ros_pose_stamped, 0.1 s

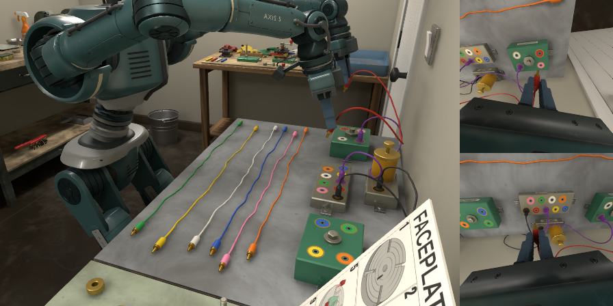R 598 -40 202, 31 7 -95, -21 98 1, 12. L 602 319 212, 30 -10 -95, 33 94 1, 12. Base. Camera 657 -809 484, -33 84 -44, 93 36 0
right_pose: {position: {x: 0.5983, y: -0.0400, z: 0.2020}, orientation: {x: -0.103, y: 0.981, z: 0.020, w: 0.161}}
right_gripper: {position: 0.0120}
left_pose: {position: {x: 0.6017, y: 0.3189, z: 0.2122}, orientation: {x: 0.167, y: 0.973, z: -0.025, w: 0.160}}
left_gripper: {position: 0.0120}
base: {forward: 0.0000, left: 0.0000, turn_left: 0.000}

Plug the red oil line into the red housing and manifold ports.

right_pose: {position: {x: 0.6161, y: -0.0342, z: 0.1537}, orientation: {x: -0.104, y: 0.959, z: 0.032, w: 0.263}}
right_gripper: {position: 0.0000}
left_pose: {position: {x: 0.6061, y: 0.3197, z: 0.1723}, orientation: {x: 0.163, y: 0.951, z: -0.042, w: 0.259}}
left_gripper: {position: 0.0000}
base: {forward: 0.0002, left: 0.0000, turn_left: 0.000}
